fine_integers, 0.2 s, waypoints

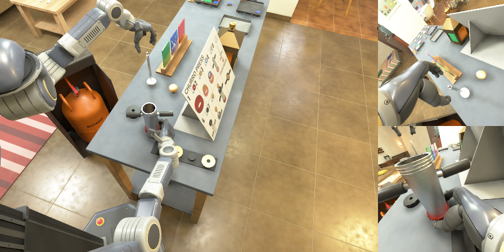R 351 341 19, -49 61 -63, 76 64 3, 59, tips 15 12 124, 23 87 128, 7 86 126, -10 43 56, -22 42 51. L 407 629 234, 0 0 -100, -85 -52 0, 62, tips 16 -8 124, 23 -85 126, 6 -86 125, -10 -40 66, -21 -39 59. Base. Camera 309 -202 874, 19 50 -84, 95 -31 3
35119,34066,1913,-9521,-20932,-4973,5934,1530,1243,12439,2342,8737,12773,711,8616,12572,-1021,4282,5598,-2186,4157,5077,40711,62858,23426,27392,-15361,55,6246,1554,-790,12434,2344,-8506,12560,595,-8567,12541,-978,-4020,6597,-2138,-3893,5949,0,0,0

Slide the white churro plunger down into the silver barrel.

35098,34045,1934,-9508,-20929,-5008,4452,1586,4845,11536,2193,7834,12782,621,5872,11862,-1058,4232,5569,-2115,4077,5154,40796,62780,22713,27389,-15364,53,5685,1454,-1290,12433,2344,-8106,12560,595,-8067,12541,-984,-4018,6561,-2068,-3905,5901,7,-22,1
